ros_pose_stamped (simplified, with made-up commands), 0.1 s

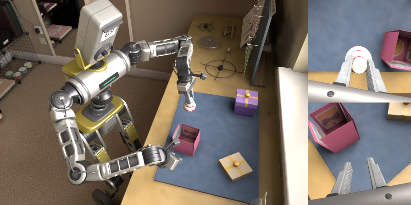R 501 -30 124, 7 64 -77, 99 -11 0, 30. L 385 255 188, 23 5 -97, 20 -98 0, 26. Base. Camera 854 -546 1073, -47 54 -70, 78 63 -5
right_pose: {position: {x: 0.5013, y: -0.0301, z: 0.1244}, orientation: {x: -0.700, y: -0.627, z: -0.255, w: 0.229}}
right_gripper: {position: 0.0302}
left_pose: {position: {x: 0.3852, y: 0.2553, z: 0.1878}, orientation: {x: -0.988, y: -0.098, z: -0.118, w: 0.012}}
left_gripper: {position: 0.0256}
base: {forward: 0.0000, left: 0.0000, turn_left: 0.000}

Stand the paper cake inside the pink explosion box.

right_pose: {position: {x: 0.5016, y: -0.0303, z: 0.1242}, orientation: {x: -0.700, y: -0.627, z: -0.255, w: 0.229}}
left_pose: {position: {x: 0.4121, y: 0.2087, z: 0.1881}, orientation: {x: -0.990, y: -0.077, z: -0.118, w: 0.009}}
left_gripper: {position: 0.0232}
base: {forward: -0.0001, left: 0.0000, turn_left: 0.000}
